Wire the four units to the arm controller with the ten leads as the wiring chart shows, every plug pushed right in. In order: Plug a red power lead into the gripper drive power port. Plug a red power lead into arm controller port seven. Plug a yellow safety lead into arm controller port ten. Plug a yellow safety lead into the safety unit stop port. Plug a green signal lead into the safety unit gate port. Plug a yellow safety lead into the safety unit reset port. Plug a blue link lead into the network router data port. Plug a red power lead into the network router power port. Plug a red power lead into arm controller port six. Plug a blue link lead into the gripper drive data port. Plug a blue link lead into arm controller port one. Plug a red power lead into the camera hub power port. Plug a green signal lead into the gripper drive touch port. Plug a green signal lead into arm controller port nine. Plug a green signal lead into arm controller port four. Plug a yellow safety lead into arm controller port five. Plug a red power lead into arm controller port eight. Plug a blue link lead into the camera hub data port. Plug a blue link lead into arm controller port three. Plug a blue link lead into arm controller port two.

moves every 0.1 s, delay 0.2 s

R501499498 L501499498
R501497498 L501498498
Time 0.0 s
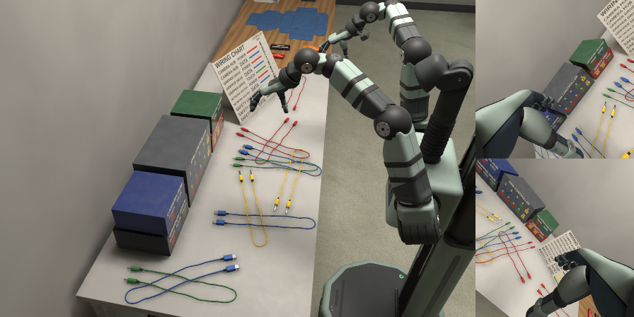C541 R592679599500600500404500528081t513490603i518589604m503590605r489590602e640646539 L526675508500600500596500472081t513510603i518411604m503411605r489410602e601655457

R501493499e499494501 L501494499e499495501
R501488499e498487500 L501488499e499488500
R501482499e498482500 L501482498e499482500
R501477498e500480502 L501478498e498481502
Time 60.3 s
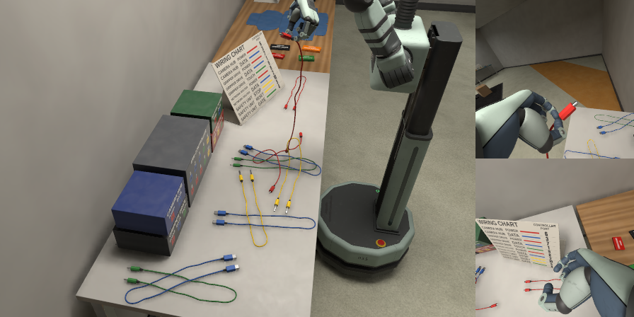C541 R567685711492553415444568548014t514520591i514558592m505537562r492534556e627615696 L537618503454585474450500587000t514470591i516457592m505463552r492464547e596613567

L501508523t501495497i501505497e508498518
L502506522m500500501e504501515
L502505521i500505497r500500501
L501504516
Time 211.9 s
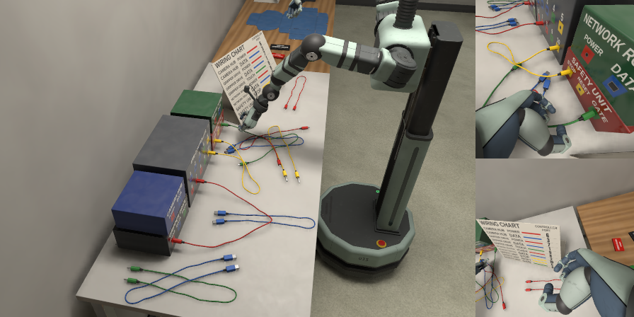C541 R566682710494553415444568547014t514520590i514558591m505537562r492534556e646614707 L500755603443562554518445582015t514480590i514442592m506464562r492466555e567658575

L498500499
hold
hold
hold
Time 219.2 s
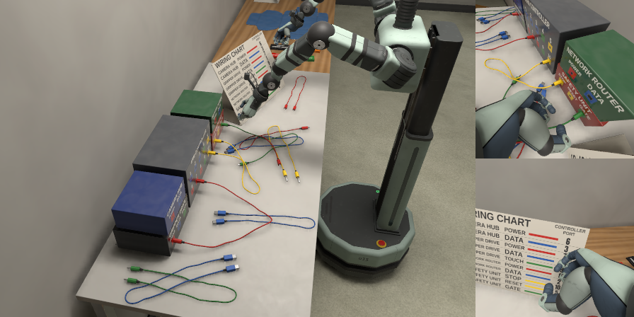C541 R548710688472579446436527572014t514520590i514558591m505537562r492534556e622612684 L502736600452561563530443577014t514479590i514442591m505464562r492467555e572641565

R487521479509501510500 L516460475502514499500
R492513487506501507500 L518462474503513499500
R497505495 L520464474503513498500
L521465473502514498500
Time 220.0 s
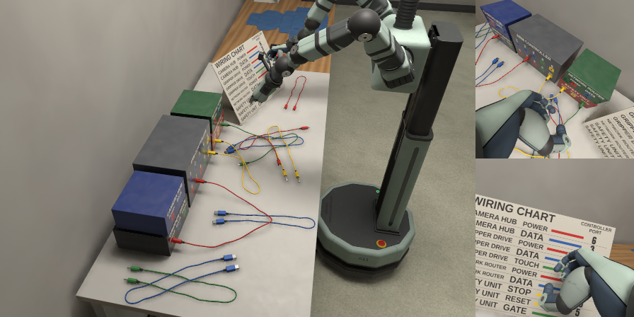C541 R538724675456582463436500577014t514520590i514558591m505537562r492534556e606623666 L520701576487557581557437553014t514479590i514442591m505464562r492467555e599620527

L519475473502516498500
L517477476502516498500
L515480481501516498500
R501500501 L512484484501515498500
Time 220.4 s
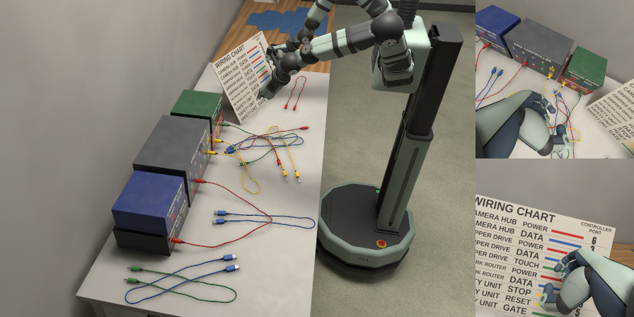C541 R538724675456582463436500577014t514520590i514558591m505537562r492534556e606623666 L529689563509554583566434536014t514479590i514442591m505464562r492467555e609619519

L508489490501511498500
L505493495501507498500
L503496498
L502498500500501500500
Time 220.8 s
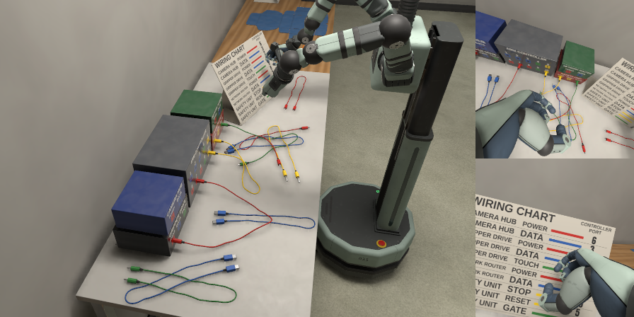C541 R538725675456582463436500577014t514520590i514558591m505537562r492534556e605624666 L533683557525553581570432522014t514479590i514442591m505464562r492467555e611620518

hold
hold
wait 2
L502500502
L502500503
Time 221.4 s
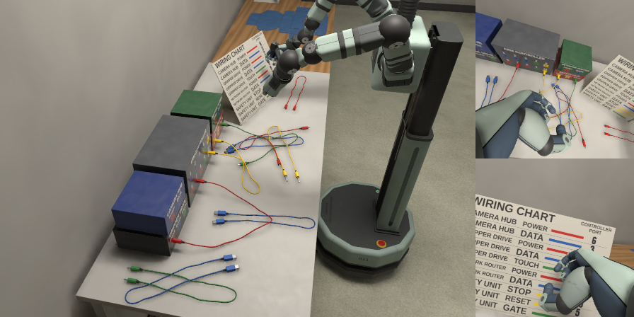C541 R538725675456582463436500577014t514520590i514558591m505537562r492534556e605624666 L534683556528552580570432520014t514479590i514442591m505464562r492467555e610620518

hold
hold
hold
B500501500
B501506500
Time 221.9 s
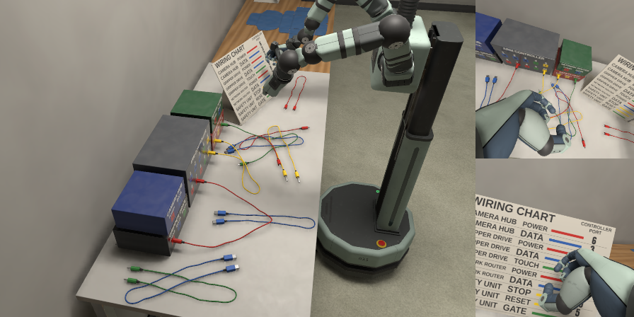C541 R538725675456582463436500577014t514520590i514558591m505537562r492534556e605624666 L534683557528552580570432520014t514479590i514442591m505464562r492467555e610620518

B501514500
B502521500
B503528500
L500500497 B504535500
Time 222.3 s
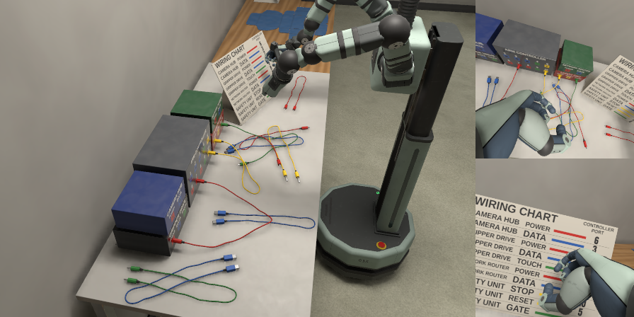C541 R537725672456582463436500577014t514520590i514558591m505537562r492534556e605624663 L533683554528553580570432520014t514479590i514442591m505464562r492467555e609620515

B504541500
B505546500
B505550500
B505554500
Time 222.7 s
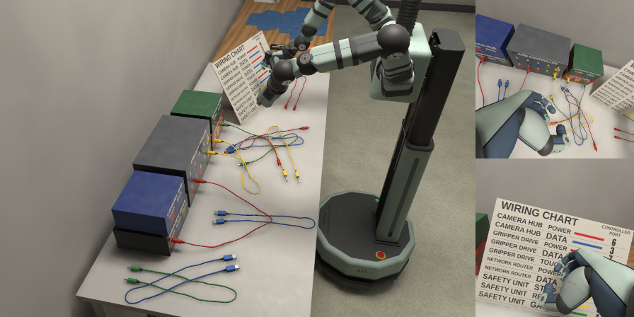C541 R531725653456582463436500577014t514520590i514558591m505537562r492534556e598624644 L527683535528553580570432520014t514479590i514442591m505464562r492467555e603620496

B506557500
B506559499
B506560499
B506560500
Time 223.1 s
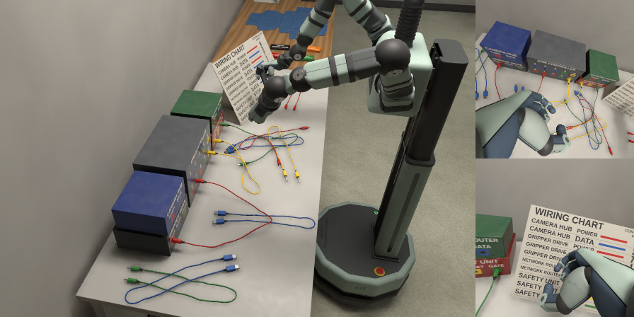C541 R524725632456582463436500577014t514520590i514558591m505537562r492534556e593624626 L520683514528552580570432520014t514479590i514442591m505464562r492467555e597620478

B506559500
B506558500
B506554500
B505550500
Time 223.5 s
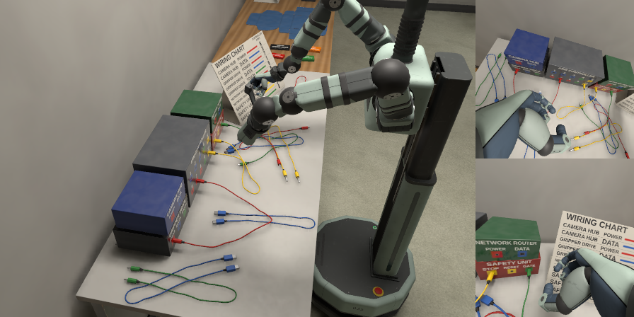C541 R515725604456582464436500577014t514520590i514558591m505537562r492534556e583624594 L511683485528552580570431520014t514479590i514442591m505464562r492467555e587620446

B505546500
B504541500
B504535500
B503529500
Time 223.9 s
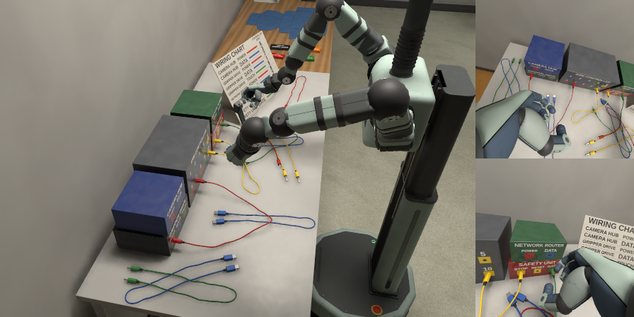C541 R509725586456582464436500577014t514520590i514558591m505537562r492534556e577624579 L505683467528552580570431520014t514479590i514442591m505464562r492467555e582620431

B502522500
B501514500
B501507500
hold
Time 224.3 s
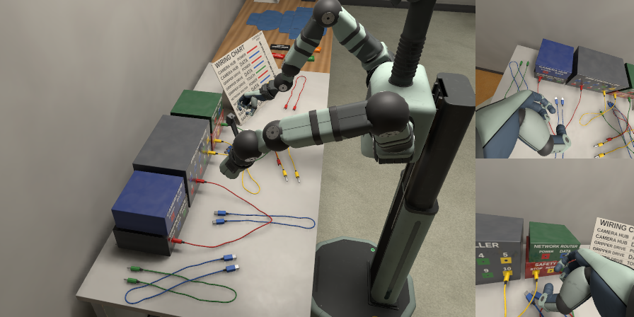C541 R505725574456582464436500577014t514520590i514558591m505537562r492534556e573624566 L501683456528552580570431520014t514479590i514442591m505464562r492467555e578619418

hold
hold
hold
R501500499
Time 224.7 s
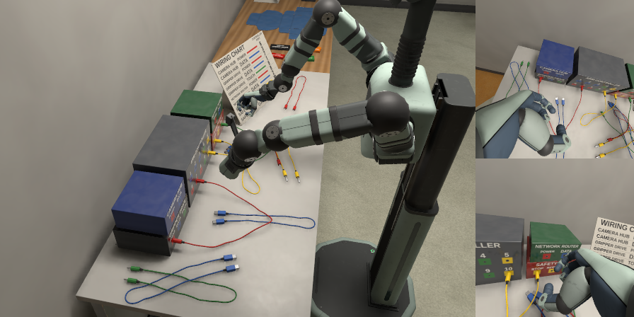C541 R505725574456582463436500577014t514520590i514558591m505537562r492534556e573624565 L501683456528553580570432520014t514479590i514442591m505464562r492467555e577619416

R501505500
R501512501
R500522501
R500531500
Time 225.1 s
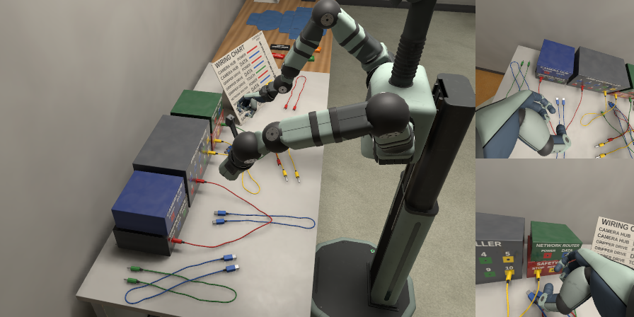C541 R505726574456582464436500577014t514520590i514558591m505537562r492534556e572624564 L501683455528552580570431520014t514479590i514442591m505464562r492467555e577620416

R500536498
R500537498
R500535499
R501530500
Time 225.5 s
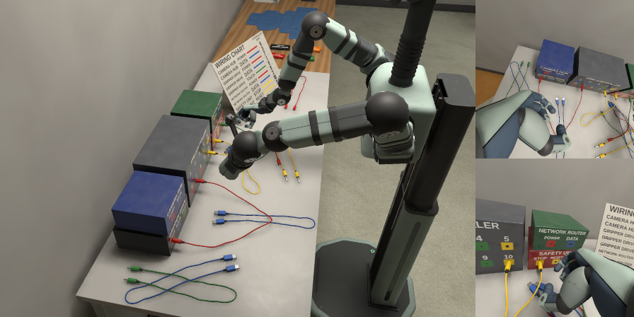C541 R505741573456582464436500577014t514520590i514558591m505537562r492534556e565634565 L501683456528552580570432520014t514479590i514442591m505464562r492467555e577620416

R502522500
R501513500
R501506500
hold
